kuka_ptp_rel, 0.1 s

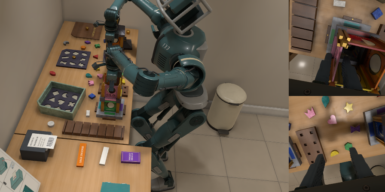R joints 113 52 -102 122 -74 88 79, 368 -188 215, -1 -1 -100, -18 -98 1, 48. L joints 117 38 -109 118 107 -78 64, 379 125 199, 0 0 -100, -18 -98 0, 21. Torso joints 336. Base. Camera 509 1291 1223, -19 -72 -67, -98 15 12

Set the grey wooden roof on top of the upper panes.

R: PTP_REL {A1 0.57, A2 -0.04, A3 0.52, A4 -0.26, A5 0.80, A6 0.68, A7 -0.09}
L: PTP_REL {A1 0.44, A2 0.08, A3 0.44, A4 -0.11, A5 0.61, A6 -0.55, A7 -0.14}
